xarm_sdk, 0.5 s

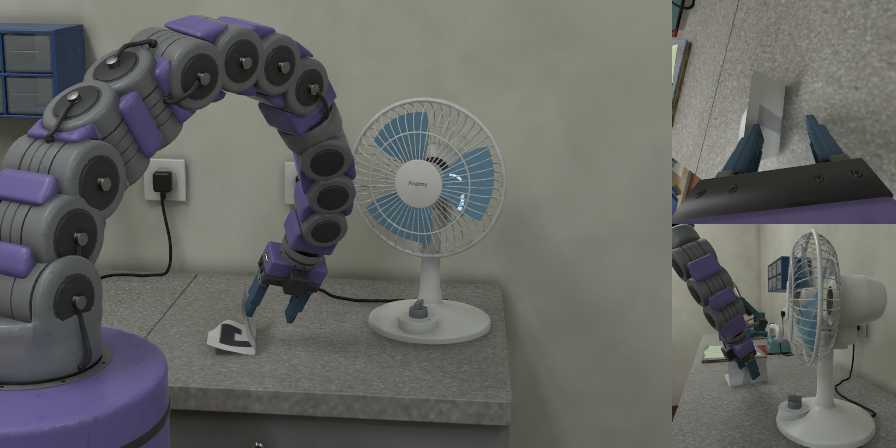R 617 0 60, 18 51 -85, 68 -68 -27, 60. Base. Camera -923 -821 638, 88 40 -24, 42 -91 0
arm.set_servo_cartesian([616.9, 0.3, 60.3, -162.3, -27.5, 36.3])
arm.set_gripper_position(546)
base.move(0.0, 0.0, 0.0)

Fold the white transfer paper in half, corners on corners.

arm.set_servo_cartesian([617.0, -1.0, 61.7, -170.3, -24.3, 58.9])
arm.set_gripper_position(582)
base.move(0.1, 0.1, 0.0)
